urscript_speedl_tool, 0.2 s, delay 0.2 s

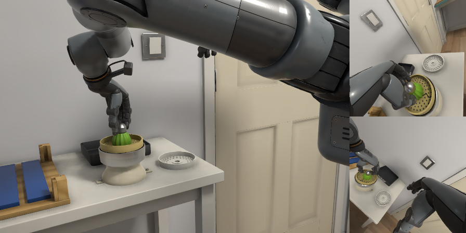R 110 30 830, 0 100 0, -57 0 82, 96, tips 17 -13 122, 29 106 123, 6 107 125, -18 107 121. L -149 205 809, 1 100 -1, -18 0 -98, 37, tips 17 -20 124, 26 -74 125, 6 -73 125, -15 -74 121. Base. Camera 344, -1 22 97, 100 4 0

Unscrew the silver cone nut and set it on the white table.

speedl(in_tool([0.000, 0.000, 0.000, 0.00, 0.00, 0.00]), a=5) # right
rq_move(0) # right
set_thumb([0.000, 0.000, 0.000]) # right
set_index([0.000, 0.000, 0.000]) # right
set_middle([0.000, 0.000, 0.000]) # right
set_ring([0.000, 0.000, 0.000]) # right
speedl(in_tool([-0.003, -0.004, 0.000, 0.02, 0.00, 2.12]), a=5) # left
rq_move(157) # left
set_thumb([0.000, 0.000, 0.000]) # left
set_index([0.000, 0.000, 0.000]) # left
set_middle([0.000, 0.000, 0.000]) # left
set_ring([0.000, 0.000, 0.000]) # left
set_base([0.000, 0.000, 0.00])
